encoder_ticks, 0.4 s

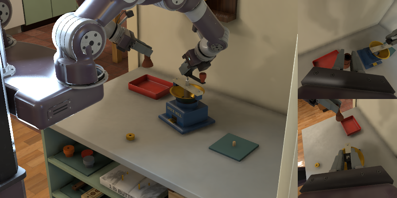R joints 12 51 40 48 -121 -54 -127, 585 -140 204, 21 67 -72, 96 -29 1, 24. L joints 1 52 33 70 118 42 26, 632 72 206, 61 -57 -54, -68 -73 0, 22. Torso joints 821. Base. Camera -704 -1054 896, 68 57 -46, 64 -77 -2
2183,2628,2503,2590,668,1429,604,24,2065,2644,2418,2846,3392,2525,2345,22,821,0,0,2048

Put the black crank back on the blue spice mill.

2184,2641,2502,2583,670,1431,598,0,2065,2643,2419,2847,3393,2525,2344,1,821,0,0,2048
